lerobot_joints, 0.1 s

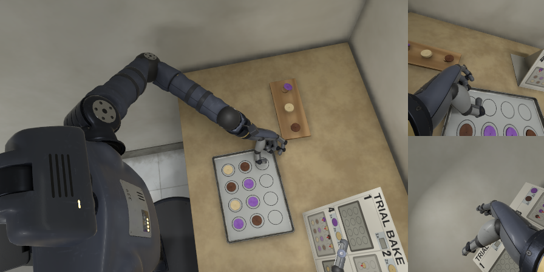R joints 6 38 -12 131 -28 -41 149, 556 -246 370, 81 56 17, 55 -83 11, 96, tips 15 -12 123, 21 106 124, 4 106 125, -13 107 122, -28 104 102. L joints 35 51 -64 109 34 -39 97, 510 108 53, 2 -72 -69, -95 -24 22, 30, tips 16 -16 107, 16 -78 107, 6 -43 74, -10 -40 66, -21 -39 60. Torso joints 768. Camera 320 -185 1091, -1 40 -92, 95 -27 -12
{"right_j1.pos": 5.8, "right_j2.pos": 38.0, "right_j3.pos": -11.9, "right_j4.pos": 131.2, "right_j5.pos": -27.5, "right_j6.pos": -41.4, "right_j7.pos": 149.1, "right_grip.pos": 100, "right_thumb_x.pos": 14.9, "right_thumb_y.pos": -12.0, "right_thumb_z.pos": 123.1, "right_index_x.pos": 21.1, "right_index_y.pos": 105.7, "right_index_z.pos": 124.2, "right_middle_x.pos": 3.9, "right_middle_y.pos": 106.3, "right_middle_z.pos": 125.3, "right_ring_x.pos": -12.5, "right_ring_y.pos": 106.7, "right_ring_z.pos": 121.6, "right_little_x.pos": -28.1, "right_little_y.pos": 104.4, "right_little_z.pos": 102.2, "left_j1.pos": 35.1, "left_j2.pos": 50.5, "left_j3.pos": -63.7, "left_j4.pos": 109.3, "left_j5.pos": 34.1, "left_j6.pos": -39.1, "left_j7.pos": 97.1, "left_grip.pos": 31, "left_thumb_x.pos": 16.0, "left_thumb_y.pos": -15.7, "left_thumb_z.pos": 106.9, "left_index_x.pos": 16.1, "left_index_y.pos": -77.9, "left_index_z.pos": 107.4, "left_middle_x.pos": 6.4, "left_middle_y.pos": -43.2, "left_middle_z.pos": 74.1, "left_ring_x.pos": -9.9, "left_ring_y.pos": -40.2, "left_ring_z.pos": 65.9, "left_little_x.pos": -21.4, "left_little_y.pos": -39.2, "left_little_z.pos": 59.7, "t1.pos": 767.9}

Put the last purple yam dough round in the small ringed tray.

{"right_j1.pos": 6.0, "right_j2.pos": 38.1, "right_j3.pos": -11.9, "right_j4.pos": 131.2, "right_j5.pos": -27.3, "right_j6.pos": -41.6, "right_j7.pos": 149.0, "right_grip.pos": 100, "right_thumb_x.pos": 14.9, "right_thumb_y.pos": -12.0, "right_thumb_z.pos": 123.1, "right_index_x.pos": 21.1, "right_index_y.pos": 105.6, "right_index_z.pos": 124.3, "right_middle_x.pos": 3.9, "right_middle_y.pos": 106.3, "right_middle_z.pos": 125.3, "right_ring_x.pos": -12.6, "right_ring_y.pos": 106.7, "right_ring_z.pos": 121.6, "right_little_x.pos": -28.2, "right_little_y.pos": 104.3, "right_little_z.pos": 102.2, "left_j1.pos": 36.3, "left_j2.pos": 51.5, "left_j3.pos": -62.2, "left_j4.pos": 107.8, "left_j5.pos": 34.4, "left_j6.pos": -43.6, "left_j7.pos": 102.7, "left_grip.pos": 31, "left_thumb_x.pos": 15.9, "left_thumb_y.pos": -15.4, "left_thumb_z.pos": 106.8, "left_index_x.pos": 15.4, "left_index_y.pos": -77.9, "left_index_z.pos": 107.5, "left_middle_x.pos": 6.4, "left_middle_y.pos": -43.2, "left_middle_z.pos": 73.9, "left_ring_x.pos": -9.9, "left_ring_y.pos": -40.2, "left_ring_z.pos": 65.6, "left_little_x.pos": -20.9, "left_little_y.pos": -39.3, "left_little_z.pos": 59.5, "t1.pos": 766.9}
